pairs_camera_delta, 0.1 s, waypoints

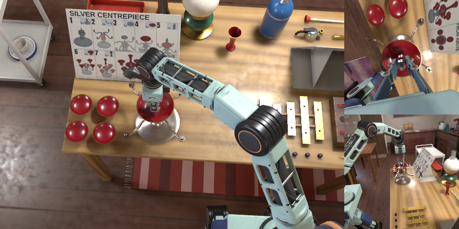R -58 -40 1265, -1 35 94, 9 -93 35, 27. Base. Camera 1381, 1 -35 -94

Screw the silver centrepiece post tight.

position x=+0 y=+2 z=-1 rotation rx=-0.6 ry=+6.0 rz=+13.9 grip=-12 | base forward=+0 left=+0 turn_left=+0.0
